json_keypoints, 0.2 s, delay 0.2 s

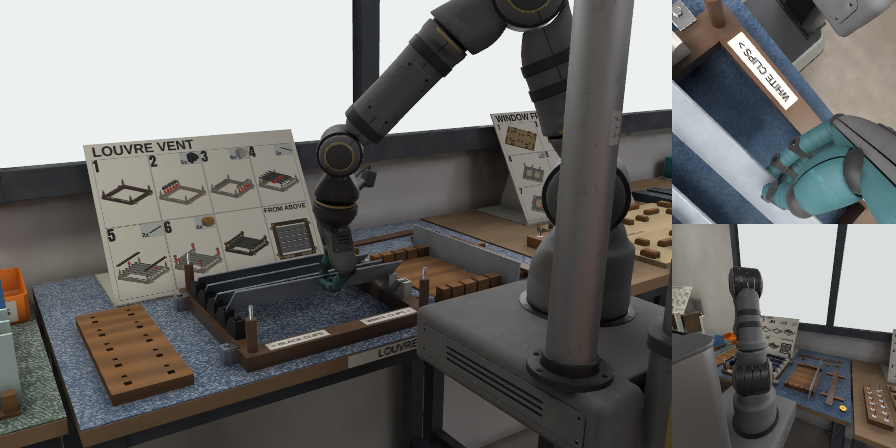R 347 232 82, 72 3 -70, -70 0 -72, 0, tips 13 34 104, 20 45 105, 6 45 105. Base. Camera -467 687 421, 83 -49 -26, -51 -86 -1
{"arm": {"points": [261.0, 228.2, 166.0, 353.8, 232.2, 89.4, 339.8, 232.3, 75.1], "thumb": [12.8, 33.5, 104.1], "index": [20.2, 44.8, 105.0], "middle": [6.0, 44.8, 104.7]}, "base": [0.0, 0.0, 0.000]}

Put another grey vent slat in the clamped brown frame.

{"arm": {"points": [271.4, 234.8, 157.4, 364.0, 233.7, 80.4, 349.9, 233.8, 66.2], "thumb": [13.5, 44.1, 99.7], "index": [19.0, 40.6, 103.0], "middle": [5.2, 40.1, 102.3]}, "base": [0.0, -0.1, 0.000]}
